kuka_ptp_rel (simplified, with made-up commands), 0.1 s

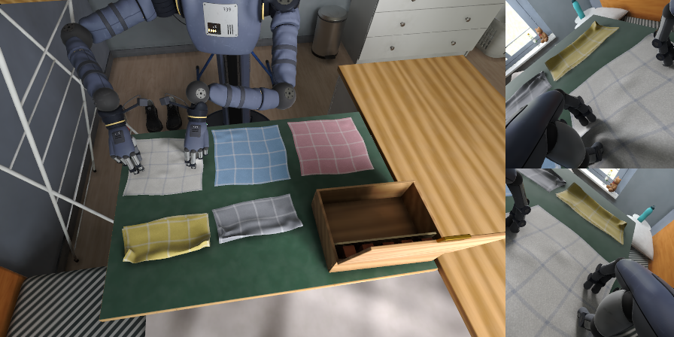R joints 76 53 -86 93 -110 45 -152, 613 -219 14, -1 11 -99, 94 35 3, 30, tips 16 31 122, 23 75 125, 6 76 124, -10 40 62, -21 40 56. L joints 53 7 -61 92 16 -92 69, 576 -43 14, 4 -10 -99, -99 -11 -2, 32, tips 16 -26 123, 23 -73 125, 6 -74 124, -10 -40 62, -21 -40 56. Torso joints 578. Base. Camera 1153 218 799, -57 -5 -82, -10 100 0

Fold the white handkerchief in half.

R: PTP_REL {A1 -0.09, A2 0.08, A3 -0.03, A4 0.15, A5 -0.22, A6 -0.11, A7 0.12}
R: GRIP(28.9)
R: SET_thumb({thumb_x -0.5, thumb_y -8.4, thumb_z 1.6})
R: SET_index({index_x 0.6, index_y 2.6, index_z 0.3})
R: SET_middle({middle_x 0.1, middle_y 1.9, middle_z 1.2})
R: SET_ring({ring_x 0.0, ring_y 0.5, ring_z 2.2})
R: SET_little({little_x -0.2, little_y -0.6, little_z 2.2})
L: PTP_REL {A1 0.00, A2 0.01, A3 -0.01, A4 0.08, A5 -0.02, A6 -0.06, A7 0.03}
L: GRIP(50.9)
L: SET_thumb({thumb_x 0.1, thumb_y 1.2, thumb_z -0.3})
L: SET_index({index_x -0.1, index_y 1.4, index_z -0.2})
L: SET_middle({middle_x 0.0, middle_y 1.3, middle_z -0.1})
